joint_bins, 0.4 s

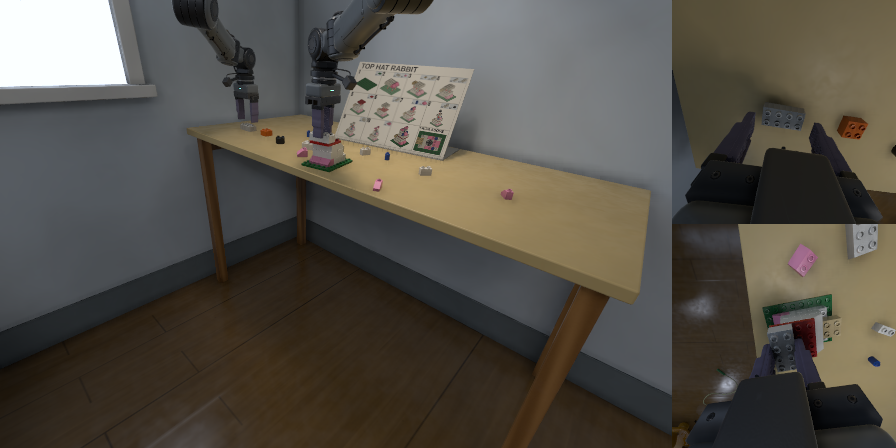R joints -10 21 -56 104 -18 -80 -24, 165 -39 836, 0 0 -100, 99 17 0, 30. L joints -9 1 41 82 -26 -74 -16, 275 475 788, 0 0 -100, 0 -100 0, 78. Torso joints 614. Base. Camera -490 -669 1026, 67 58 -46, 67 -74 5

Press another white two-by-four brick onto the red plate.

128 128 128 128 128 128 128 1 128 130 125 122 130 133 128 212 127 128 128 128
